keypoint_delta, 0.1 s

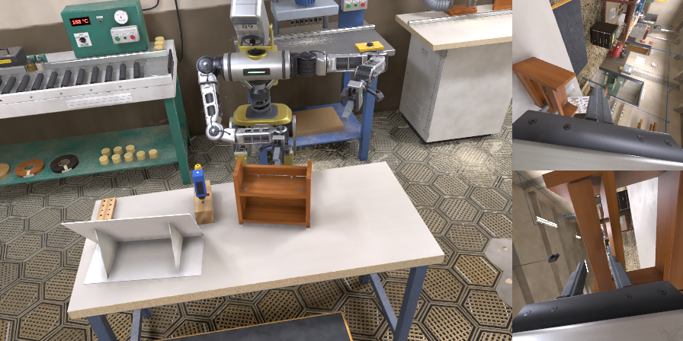R 11 988 1300, -15 -1 -99, 0 100 -1, 42. L 263 781 1283, -45 36 -81, -15 -93 -33, 0. Base. Camera 1194, -4 62 79, 100 7 0

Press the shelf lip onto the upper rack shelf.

R488496509511540498511460498 L490503496 B500500500
